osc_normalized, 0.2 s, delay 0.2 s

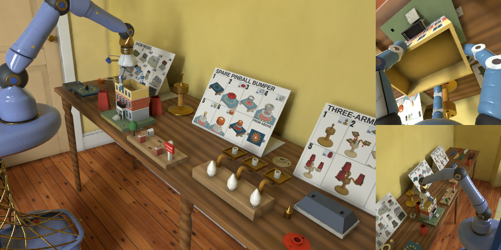R 592 -23 179, 0 0 -100, 87 49 0, 102, tips 0 -65 147, 47 25 147, -51 28 147. Base. Camera -176 -1344 701, 59 67 -44, 76 -65 4

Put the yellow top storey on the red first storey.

[0.000, 0.000, 0.000, 0.000, 0.000, 0.000, -0.69, 0.000, -0.035, -0.007, 0.053, 0.035, 0.000, -0.042, 0.026, 0.000, 0.000, 0.000, 0.000]
